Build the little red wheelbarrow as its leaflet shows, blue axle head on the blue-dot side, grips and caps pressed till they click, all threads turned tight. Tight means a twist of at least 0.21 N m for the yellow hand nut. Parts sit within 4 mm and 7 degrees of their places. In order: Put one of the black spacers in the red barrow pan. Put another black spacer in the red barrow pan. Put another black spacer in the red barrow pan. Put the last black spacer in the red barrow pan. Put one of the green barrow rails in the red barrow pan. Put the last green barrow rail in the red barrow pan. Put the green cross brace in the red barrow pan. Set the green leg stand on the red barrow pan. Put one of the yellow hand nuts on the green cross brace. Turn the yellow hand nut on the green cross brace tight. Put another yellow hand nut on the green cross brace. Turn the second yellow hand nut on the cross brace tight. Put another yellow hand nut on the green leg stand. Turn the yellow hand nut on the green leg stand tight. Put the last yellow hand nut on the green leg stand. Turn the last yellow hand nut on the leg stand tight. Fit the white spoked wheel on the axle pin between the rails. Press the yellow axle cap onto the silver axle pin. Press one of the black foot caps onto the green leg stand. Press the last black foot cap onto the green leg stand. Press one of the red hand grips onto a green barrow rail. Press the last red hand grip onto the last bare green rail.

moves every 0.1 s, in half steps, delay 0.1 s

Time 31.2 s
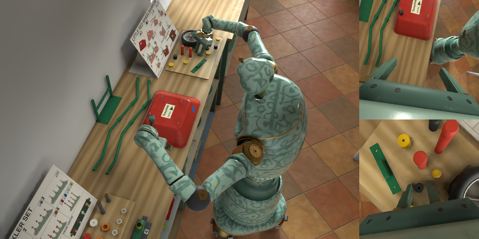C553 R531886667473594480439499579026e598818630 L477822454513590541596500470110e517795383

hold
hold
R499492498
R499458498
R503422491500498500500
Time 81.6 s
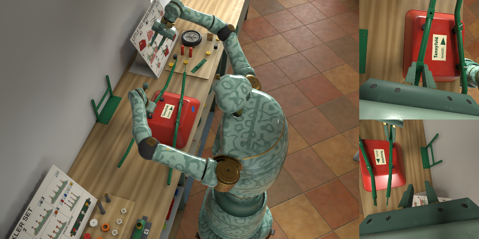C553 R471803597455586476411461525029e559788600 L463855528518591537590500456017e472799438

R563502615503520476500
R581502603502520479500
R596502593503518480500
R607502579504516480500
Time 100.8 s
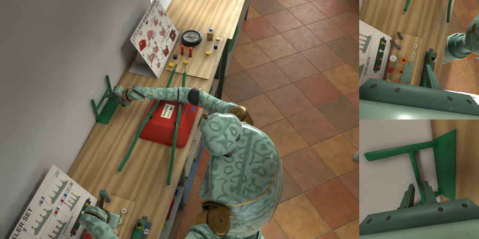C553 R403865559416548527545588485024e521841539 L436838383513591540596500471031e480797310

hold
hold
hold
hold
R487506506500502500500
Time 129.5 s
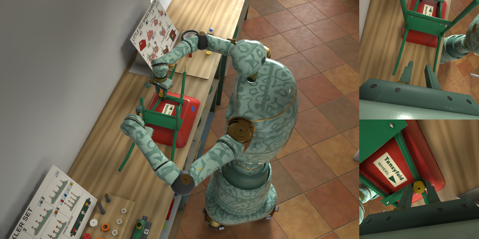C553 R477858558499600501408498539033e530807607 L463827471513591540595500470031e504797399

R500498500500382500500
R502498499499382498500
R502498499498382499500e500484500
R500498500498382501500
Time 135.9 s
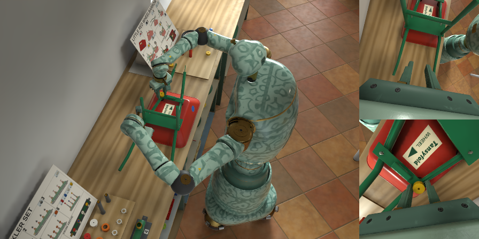C553 R476858558499600500439499420033e530799607 L463827471513591540595500470031e504797399

R500498500500388500500
R500498500500430500500
R502498501500484500467
R502498501500546500500e501514504
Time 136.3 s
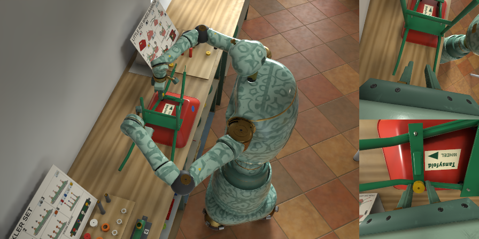C553 R476858558499600500487500401028e530796606 L463827471513591540595500470031e504797399

R502500499500594500500
R502500499500616500500
R502500499500618500500
R502500499500618500500
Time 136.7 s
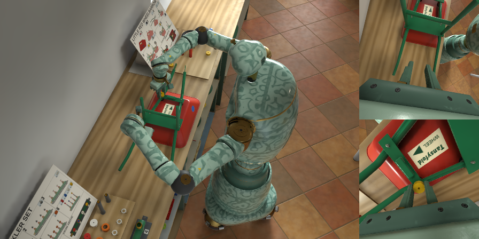C553 R476858558499600500421499438027e530800607 L463827471513591540595500470031e504797399

R502500499500618500500e500526500
R502500499500618500500
R502500499500620500500
R501500498500618500500
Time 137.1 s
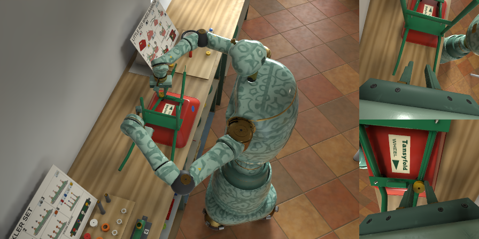C553 R477858558499600500402499521027e530805607 L463827471513591540595500470031e504797399

R501500498500620500500e499530496
R501500498500618500500
R499500498500608500500
R500500500500568500500
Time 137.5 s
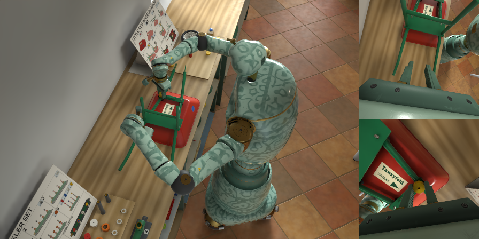C553 R477858558499600501453499588027e530811607 L463827471513591540595500470031e504797400

R500500500500526500500
hold
hold
R500500500500450500510
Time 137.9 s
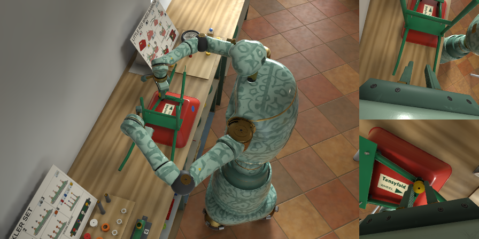C553 R477858558499600501463499593027e530811606 L463827471513591540595500470031e504797399

R500500500500402500506e501482504
R502498499500384500500
R502498499498384501500
R502498499498382501500
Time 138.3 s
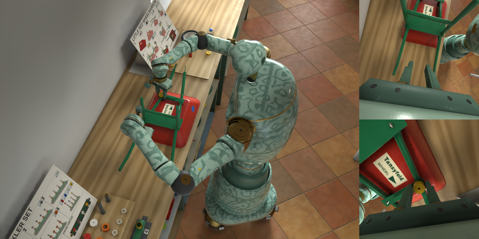C553 R477858558499600501408499539033e530806607 L463827471513591540595500470031e504797399

R501498502500382500500e501480502
R500498500500380500500
R502500499500380500500
R502498499500382500500
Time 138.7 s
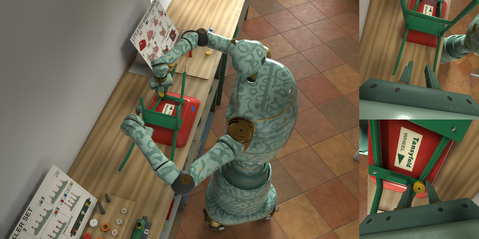C553 R476858558499600501411499454033e530801607 L463827471513591540595500470031e504797399

R500498500500382500500
R500498500500382500500
R500498500500390500500e499488498
R502498499500430500500
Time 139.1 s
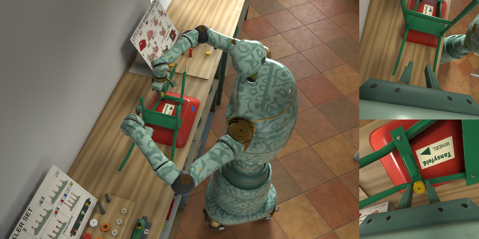C553 R476858558498600501477500403033e530797607 L463827471513591540595500470031e504797399

R500500500500482500467
R501500502500546500500
R502498499500594500500
R502498501500616500500
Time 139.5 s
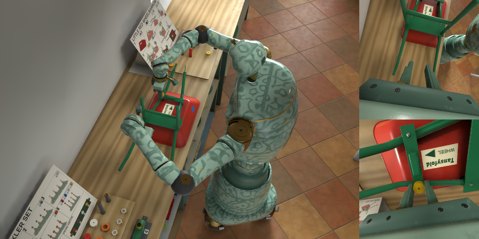C553 R476858558498600501455500411027e530798607 L463827471513591540595500470031e504797399

R502498499500620500500
R502500499500618500500e501526502
R502500499500618500500
R502500499500618500500
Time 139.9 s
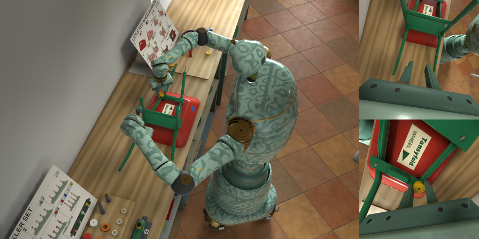C553 R476858558499600501402499478027e530803607 L463827471513591540595500470031e504797399

R502500499500618500500
R502500499500620500500e502528499
R502500499500620500500
R502500499500618500500
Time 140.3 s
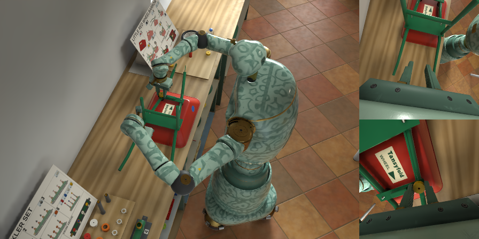C553 R477858558499600501422499562027e530808607 L463827471513591540595500470031e504797399

R502500499500608500500
R502500499500570500500
R500500500500518500510
R500500500500456500506e500498500
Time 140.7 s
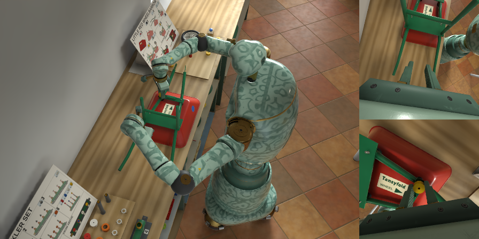C553 R477859558499600501462499592035e530811606 L463827471513591540595500470031e504797399

R502498499500406500500
R502498499498384501500
R500498500498380501500
R500498500500380500500
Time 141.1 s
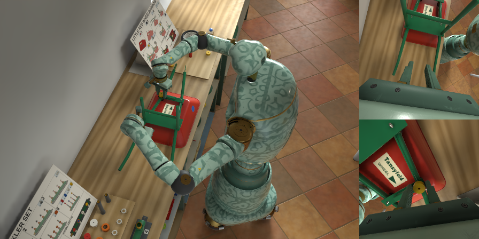C553 R477859558499600500408499539033e530806607 L463827471513591540595500470031e504797399

R500498500500382500500e500480500
R502498499500384500500
R502498501498382501500
R501498502498380501500
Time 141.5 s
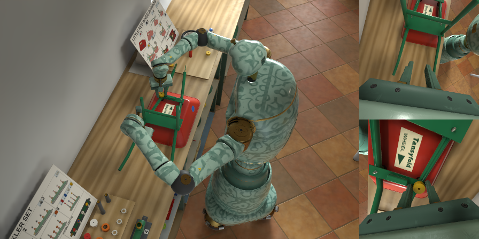C553 R477858558499600500411499454033e530801607 L463827471513591540595500470031e504797399

R500500500500382500500
R501500498500384500500e499484496
R500498500500388500500
R501498502500430500500
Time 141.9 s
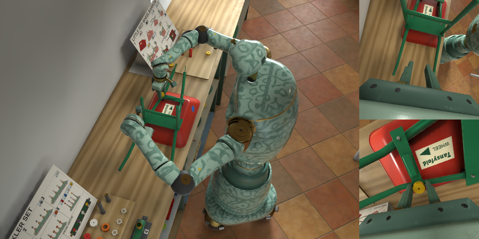C553 R476858558499600500477500403033e530797607 L463827471513591540595500470031e504797399

R502498499500482500467
R502498499500544500500
R502498499500594500500
R502498499500616500500e499524502
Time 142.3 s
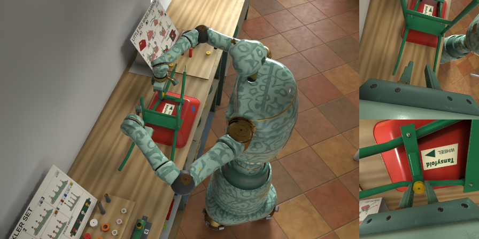C553 R476858558499600500455500411028e530798607 L463827471513591540595500470031e504797399

R502498499500620500500
R502498499500618500500
R502498499500618500500
R502498499500618500500
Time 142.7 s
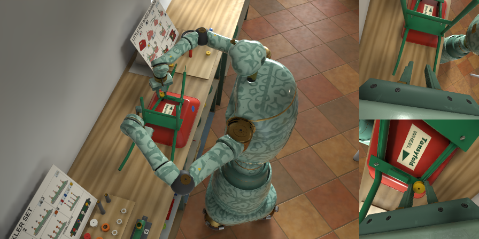C553 R477859558498600500402498479028e530803607 L463827471513591540595500470031e504797399

R501498498500618500500e499526496
R501498498500618500500
R501498498500618500500
R501498498500618500500
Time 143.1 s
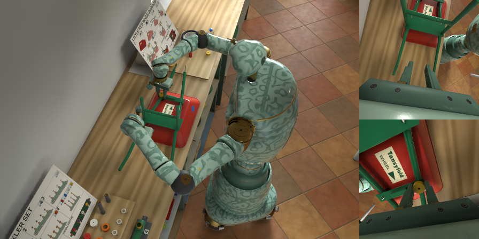C553 R477859558499600501421498562028e531808607 L463827471513591540595500470031e504797399

R501498498500610500500e501528496
R499498498500568500500
R499498498500524500500
hold
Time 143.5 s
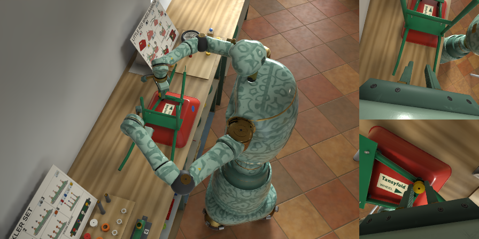C553 R477859558499600501463499593028e531811606 L463827471513591540595500470031e504797399

hold
R502498499498450501510
R502498499498402501505
R500498500500382500500
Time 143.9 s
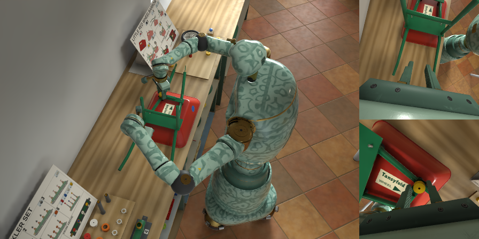C553 R477859558499600500434499575033e531809607 L463827471513591540595500470031e504797399

R500498500500382500500
R500500500500382500500e501480502
R502500501500380500500
R502498501500382500500
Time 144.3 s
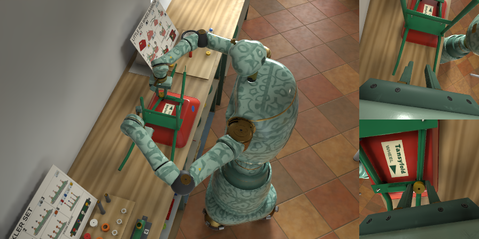C553 R477859558499600501400499496033e530804607 L463827471513591540595500470031e504797399

R500498500500382500500
R500498500499382498500e499484498
R500498500499382498500
R502500499500382500500
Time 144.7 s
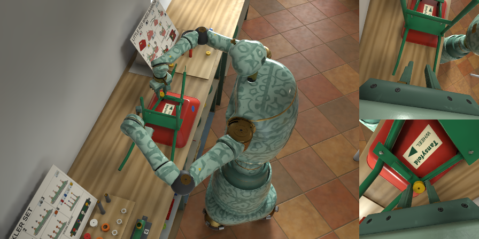C553 R476859558499600501440500420033e530799607 L463827471513591540595500470031e504797399

R502498499498390501500
R502498499500430500500
R500498500500484500467
R500498500500546500500
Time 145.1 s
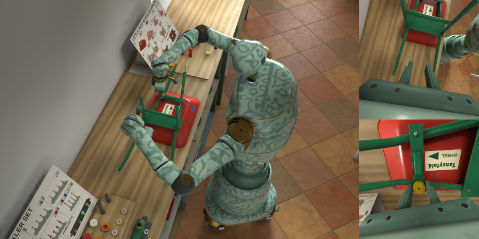C553 R476858558499600500486500401031e530796607 L463827471513591540595500470031e504797399

R502500501500594500500
R502500499500616500500e501524504
R502500499500618500500
R502500499500618500500
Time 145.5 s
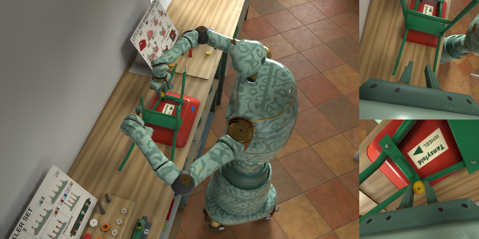C553 R476858558499600501421499439027e530800607 L463827471513591540595500470031e504797399

R502500499500618500500
R502500499500620500500e500526500
R502500499500618500500
R502500499500618500500
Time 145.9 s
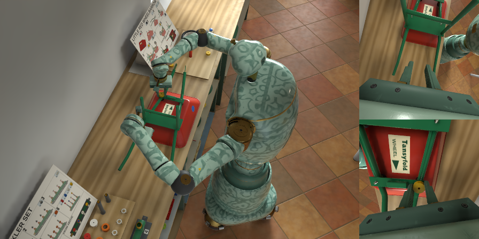C553 R477859558499600501403499523027e530805607 L463827471513591540595500470031e504797399

R502500499500618500500
R502500499500618500500e501530498
R502500499500608500500
R500500500500570500500
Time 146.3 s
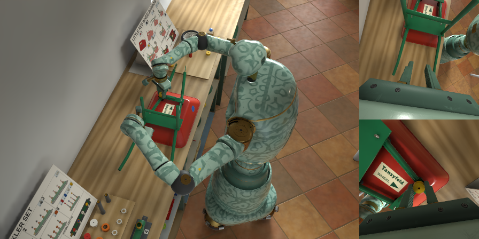C553 R477859558499600501453499588027e531810607 L463827471513591540595500470031e504797399

R500500500500526500500
R500500500500506500500
hold
hold
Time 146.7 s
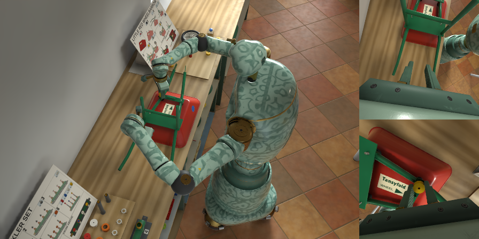C553 R477859558499600501463499593027e531811607 L463827471513591540595500470031e504797399

R500500500500452500510
R500500500500404500506
R502498499498384501500e499478504
R502496499498384501500
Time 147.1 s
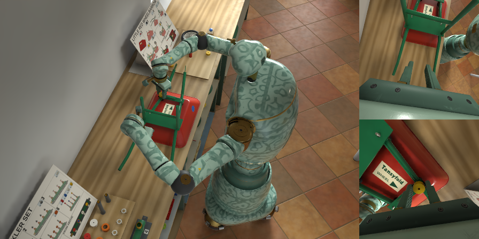C553 R477859558499600500419499559033e530807607 L463827471513591540595500470031e504797399

R502498499500384500500
R502498499500384500500
R502498499500384500500e500482500
R500498500500382500500
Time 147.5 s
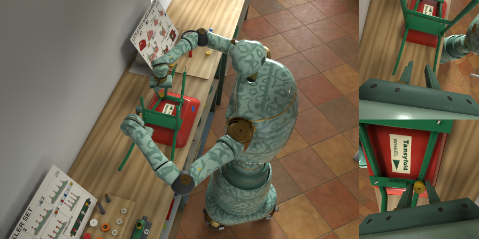C553 R477858558499600501403499477033e530802607 L463827471513591540595500470031e504797399

R500500500500382500500
R500498500498382501500
R502498499499384498500
R501498502500390500500
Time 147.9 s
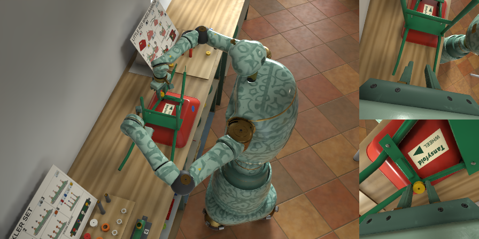C553 R477858558499600501456500410033e530797607 L463827471513591540595500470031e504797399

R500500500500432500500
R502498499500482500467
R502498499500536500500e501514502
R501498502500576500500
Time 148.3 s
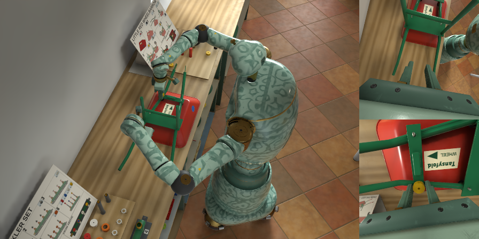C553 R477858558499600501474500404027e530797607 L463827471513591540595500470031e504797399

R502500501500596500500
R502500499500600500500
R502500499500598500500
R500500500500598500500
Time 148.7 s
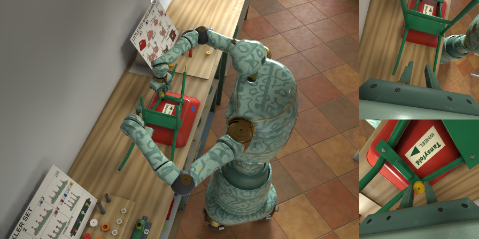C553 R477858558499600501418499443026e530800607 L463827471513591540595500470031e504797399

R500500500500600500500
R502500499500594500500e501524502
R502500499500560500500
hold
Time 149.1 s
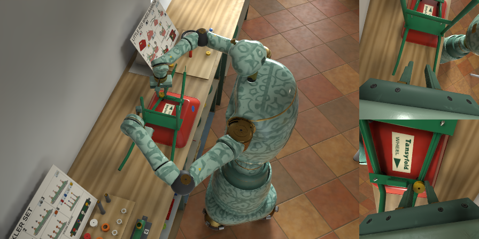C553 R477858558499600500400499500029e530804607 L463827471513591540595500470031e504798399

hold
hold
R502500499500544500500
R502500499500588500500
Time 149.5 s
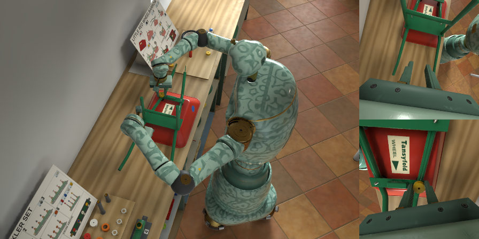C553 R477859558499600500401499514028e530805607 L463827471513591540595500470031e504797399

R500500500500604500500
R502500499500604500500
R502500499500606500500e501526496
R502500499499600498500
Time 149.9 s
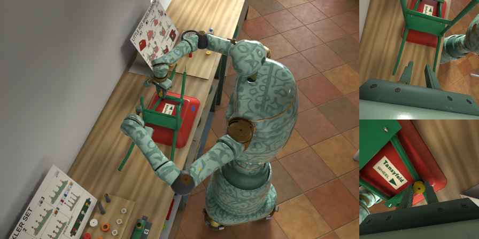C553 R477859558498600500439499579029e531809607 L463827471513591540595500470031e504797399

R502500499499564498500
hold
R502500499502504499500
hold
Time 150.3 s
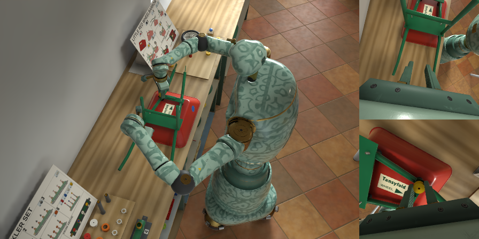C553 R477859558499600500463499593026e531811607 L463827471513591540595500470031e504797399

hold
R502500499500502500510
hold
R500498500
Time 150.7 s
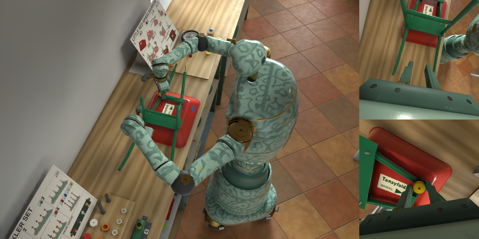C553 R477859558499600500463499593036e531811607 L463827471513591540595500470031e504797399

hold
R501492502
R500458506
R499426519
R493428561
